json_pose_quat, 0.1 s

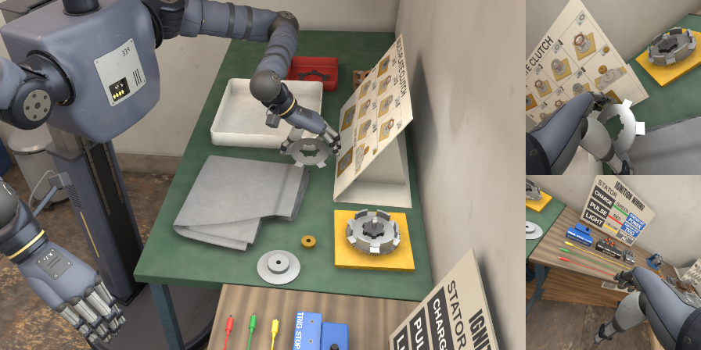R 415 -447 1052, 0 0 -100, 100 0 0, 96, tips 15 -12 123, 21 106 124, 4 106 125, -13 107 122, -28 104 102. L 500 202 939, 0 5 -100, -89 -45 -2, 96, tips 15 22 117, 21 -114 120, 4 -113 122, -12 -109 121, -28 -106 101. Camera 892 -688 1705, -39 65 -65, 87 49 -4
{"right": {"position": [0.415, -0.447, 1.052], "rotation": [0.000, -0.707, -0.707, 0.000], "gripper": 0.096, "thumb": [0.015, -0.012, 0.123], "index": [0.021, 0.106, 0.124], "middle": [0.004, 0.106, 0.125], "ring": [-0.013, 0.107, 0.122], "little": [-0.028, 0.104, 0.102]}, "left": {"position": [0.500, 0.202, 0.939], "rotation": [0.020, -0.852, 0.523, 0.015], "gripper": 0.096, "thumb": [0.015, 0.022, 0.117], "index": [0.021, -0.114, 0.120], "middle": [0.004, -0.113, 0.122], "ring": [-0.012, -0.109, 0.121], "little": [-0.028, -0.106, 0.101]}}

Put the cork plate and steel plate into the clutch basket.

{"left": {"position": [0.522, 0.151, 0.939], "rotation": [0.021, -0.807, 0.590, 0.013], "thumb": [0.014, 0.019, 0.119], "index": [0.021, -0.109, 0.121], "middle": [0.004, -0.110, 0.122]}}
